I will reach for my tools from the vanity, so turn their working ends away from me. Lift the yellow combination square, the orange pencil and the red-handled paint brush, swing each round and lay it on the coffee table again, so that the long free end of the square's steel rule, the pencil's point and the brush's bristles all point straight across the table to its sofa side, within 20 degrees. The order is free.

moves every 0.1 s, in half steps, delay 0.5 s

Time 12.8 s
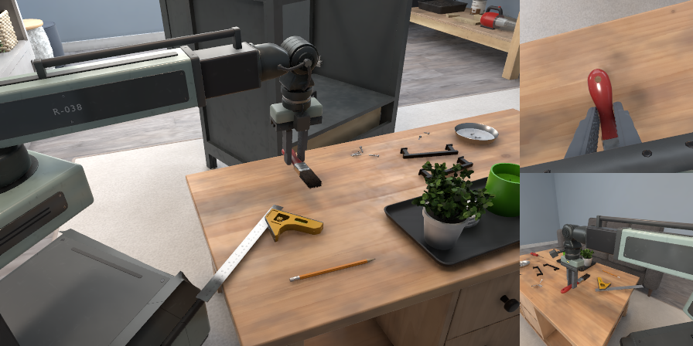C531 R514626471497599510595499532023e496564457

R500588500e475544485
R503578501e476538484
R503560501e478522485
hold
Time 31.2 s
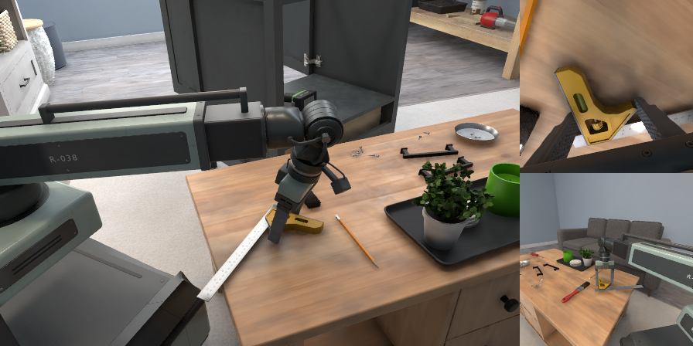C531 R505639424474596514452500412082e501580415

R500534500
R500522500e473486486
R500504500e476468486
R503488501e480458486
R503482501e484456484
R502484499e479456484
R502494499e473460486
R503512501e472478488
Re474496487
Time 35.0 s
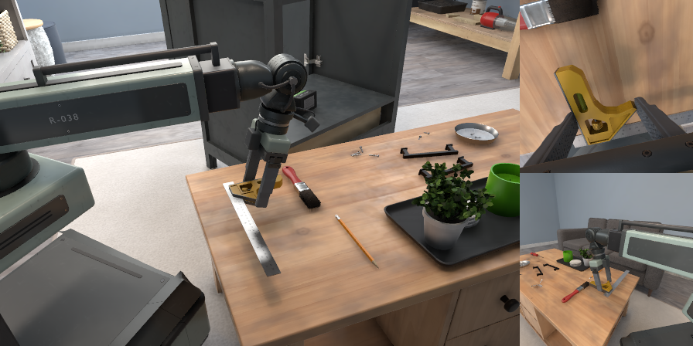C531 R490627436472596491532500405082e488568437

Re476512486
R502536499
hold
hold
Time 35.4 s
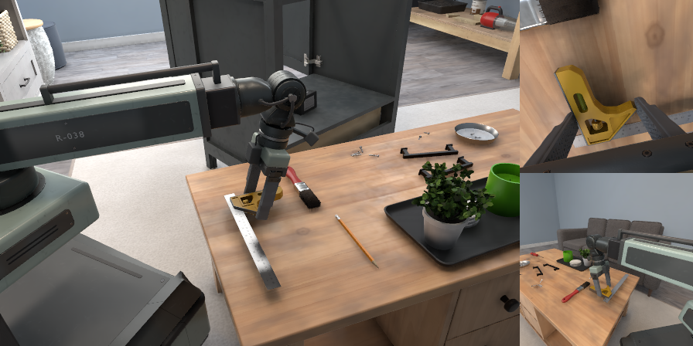C531 R490636436473596491532500405082e488578437

R501538502498500501517
hold
hold
hold
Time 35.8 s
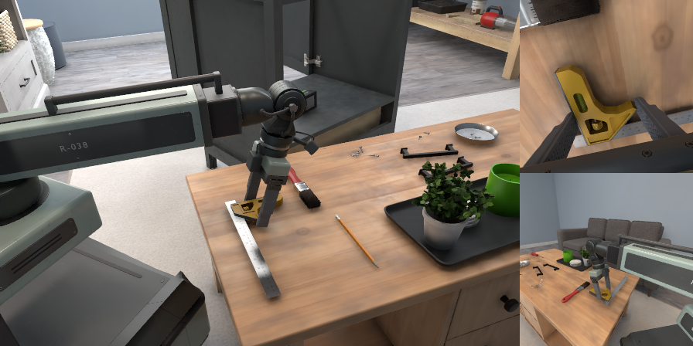C531 R490639436473596491531500405082e488579437

hold
hold
hold
hold
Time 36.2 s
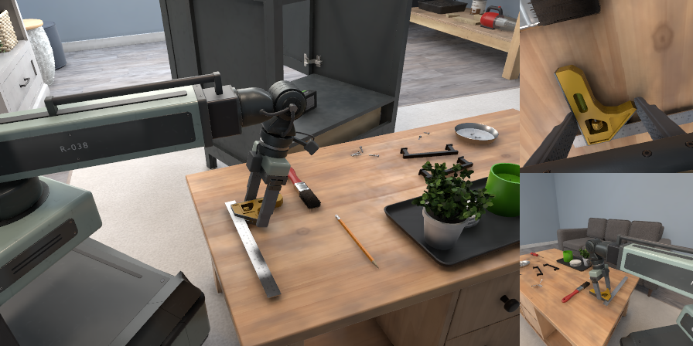C531 R490639436473596491531500405082e488579437

R502534499
R502522499e474486483
R503506501e475470485
R501492502e478460485
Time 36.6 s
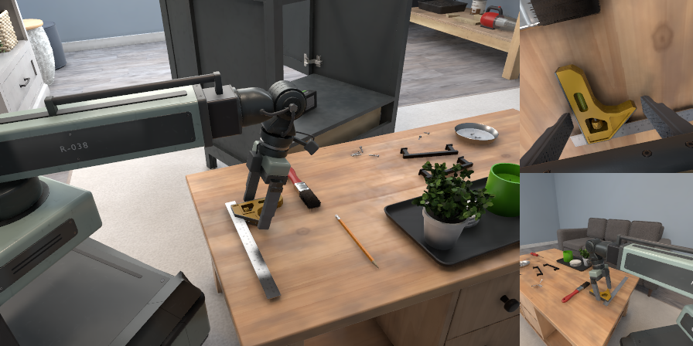C531 R490639436472596491531500405099e488579438

R501482502e480456486
R502478499e482456485
R502480499e479458484
R500482500e474456483
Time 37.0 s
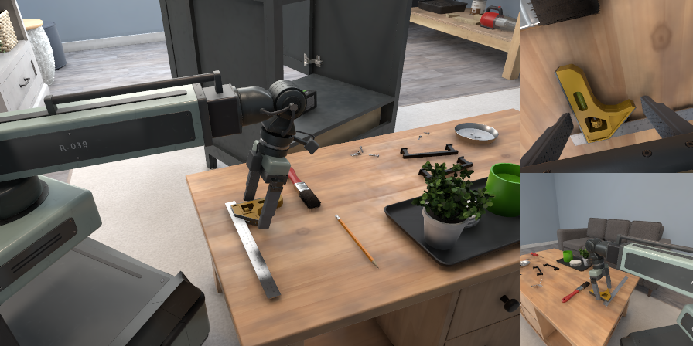C531 R490637436472596491532500405099e488576438

R501484502e472458484
R503490501e468456481
R503504501e465466479
hold
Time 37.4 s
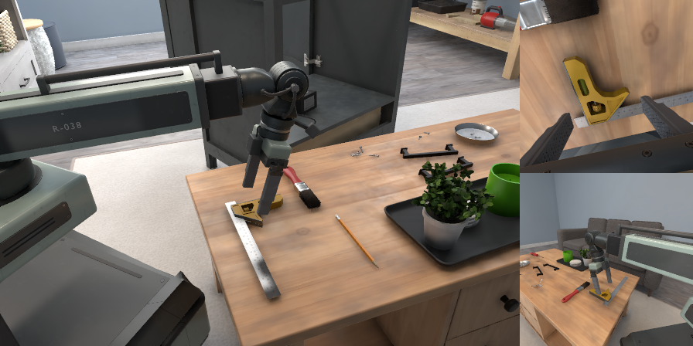C531 R490626436471595490532500405099e489566438

hold
hold
hold
hold
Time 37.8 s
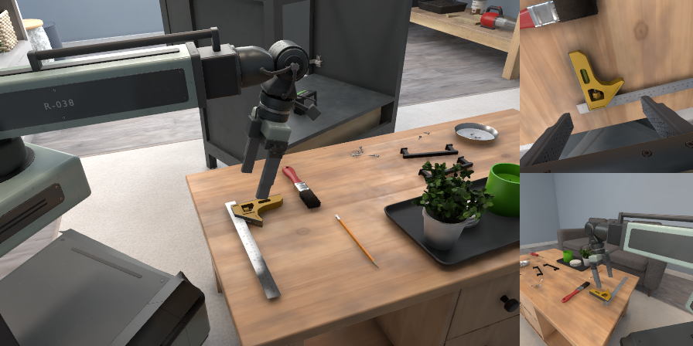C531 R490617436472596490531500405099e488557438

hold
hold
hold
hold
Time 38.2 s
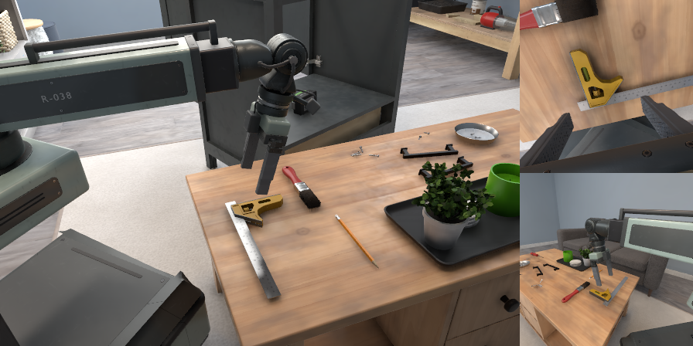C531 R490616436472596491531500405099e488557438

hold
hold
hold
hold
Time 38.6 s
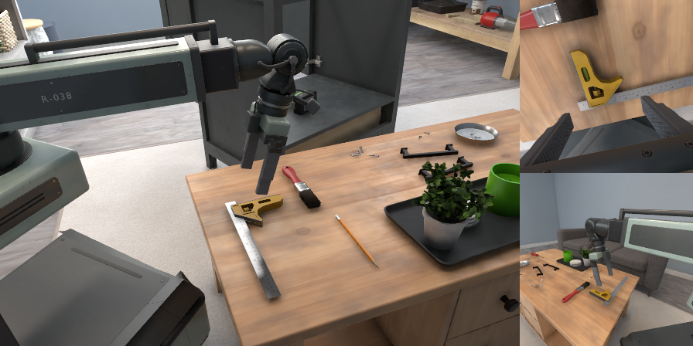C531 R490616436472596491531500405099e488557438

hold
hold
hold
hold
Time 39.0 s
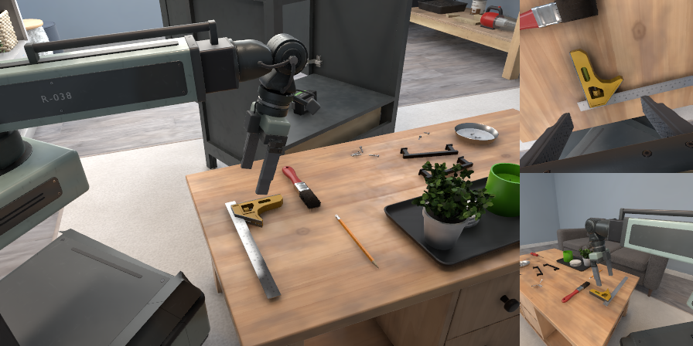C531 R490616436472596491531500405099e488557438

done
